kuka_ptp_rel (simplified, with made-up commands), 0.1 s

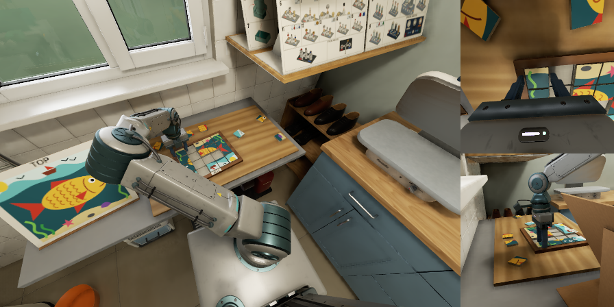R joints -57 59 -59 97 58 60 -32, 570 181 879, 0 0 -100, 19 -98 0, 55. Torso joints 533. Camera -6 124 1536, 57 -21 -79, -35 -94 0

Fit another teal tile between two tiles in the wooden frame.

PTP_REL {A1 0.03, A2 0.49, A3 -0.49, A4 -1.78, A5 -0.21, A6 1.29, A7 3.72}
